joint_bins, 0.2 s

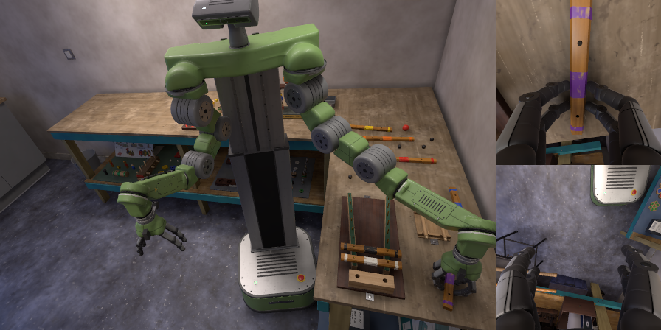R joints 28 -36 91 63 105 165 -13, 387 -361 145, 0 0 -100, 0 100 0, 126, tips 18 -74 147, 18 74 147, -18 74 147, -18 -74 147. L joints 36 42 24 19 149 103 -9, 552 542 15, 0 -1 -100, 51 86 0, 22, tips 18 19 146, 18 -19 147, -18 -19 147, -18 19 147. Torso joints 741. Base. Camera 1013 55 955, -78 -8 -62, 2 99 -15

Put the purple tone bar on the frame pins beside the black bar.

128 128 128 128 128 128 128 255 128 128 128 128 128 128 128 128 128 128 128 128 128 122 140 129 123 138 123 9 128 118 125 128 140 123 128 143 123 128 116 123 128 128 128 128
